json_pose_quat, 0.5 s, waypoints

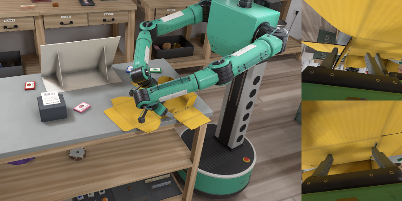R 567 -40 878, -63 -2 -78, 3 -100 0, 100. L 630 118 893, -77 -5 -64, 3 -100 4, 70. Base. Camera 1503 1096 1823, -51 -65 -56, -81 58 7
{"right": {"position": [0.567, -0.040, 0.878], "rotation": [0.005, 0.943, 0.013, -0.332], "gripper": 0.100}, "left": {"position": [0.630, 0.118, 0.893], "rotation": [0.025, 0.905, 0.005, -0.424], "gripper": 0.070}, "base": [0.000, 0.000, 0.000]}

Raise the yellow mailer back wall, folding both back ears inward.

{"right": {"position": [0.567, -0.041, 0.869], "rotation": [0.008, 0.945, 0.013, -0.327]}, "left": {"position": [0.635, 0.116, 0.893], "rotation": [0.008, 0.898, 0.017, -0.440]}}
